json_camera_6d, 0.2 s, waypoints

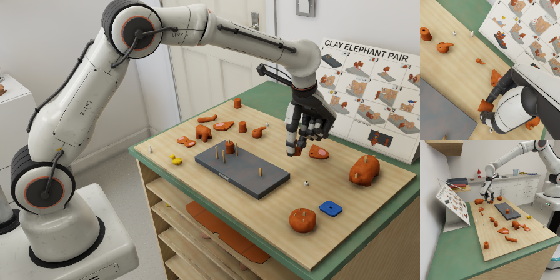R 244 24 1149, -17 94 29, 66 -11 74, 7, tips 21 46 176, 22 86 178, 9 62 91, -14 58 81, -31 59 73. Base. Camera 730, -11 -85 -52
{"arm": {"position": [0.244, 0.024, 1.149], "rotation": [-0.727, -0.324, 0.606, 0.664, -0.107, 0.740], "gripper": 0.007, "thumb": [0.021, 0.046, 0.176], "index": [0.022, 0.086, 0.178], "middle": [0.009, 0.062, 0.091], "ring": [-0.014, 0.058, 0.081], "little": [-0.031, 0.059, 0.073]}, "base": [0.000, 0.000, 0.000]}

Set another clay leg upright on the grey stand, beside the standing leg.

{"arm": {"position": [0.201, 0.007, 1.155], "rotation": [-0.708, -0.105, 0.699, 0.700, 0.033, 0.714], "gripper": 0.000, "thumb": [0.025, 0.076, 0.165], "index": [0.027, 0.058, 0.167], "middle": [0.009, 0.064, 0.090], "ring": [-0.014, 0.060, 0.079], "little": [-0.030, 0.059, 0.073]}, "base": [0.000, 0.000, 0.000]}
